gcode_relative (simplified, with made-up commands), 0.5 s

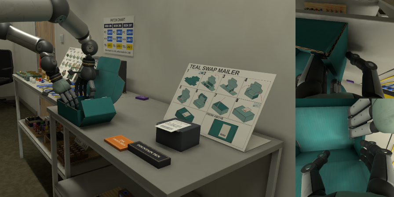R 610 75 89, -5 10 -99, -5 99 10, 80, tips 0 -49 145, 23 47 147, 0 48 146, -23 49 146. L 558 130 26, 36 -24 -90, 7 97 -23, 8, tips 0 11 141, 23 -14 145, 0 -15 145, -23 -15 145. Base. Camera 82 -1060 367, 61 76 -22, 78 -62 4

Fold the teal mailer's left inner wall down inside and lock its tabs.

T1 G91 G1 X0.0 Y0.0 Z0.0 A0.0 B0.0 C0.0 S64.8
T1 M100 (middle) 0.0 -0.9 0.0
T1 M100 (ring) 0.0 -1.2 0.0
T2 G91 G1 X-3.7 Y-2.5 Z12.1 A2.5 B-5.2 C0.2 S9.4
T2 M100 (thumb) 0.0 -0.8 1.9
T2 M100 (index) 0.0 1.3 1.1
T2 M100 (middle) 0.0 1.9 0.1
T2 M100 (ring) 0.0 2.4 0.5
